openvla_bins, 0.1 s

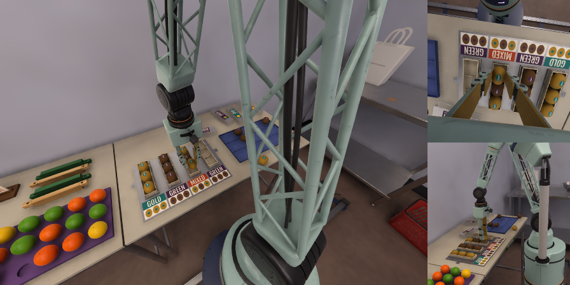R -108 86 674, 2 68 73, -87 37 -33, 41. Base. Head -30 46. Camera 1493, 0 -69 -72

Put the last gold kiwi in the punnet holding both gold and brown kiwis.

128 129 129 128 128 128 56 128 128 128 128 128
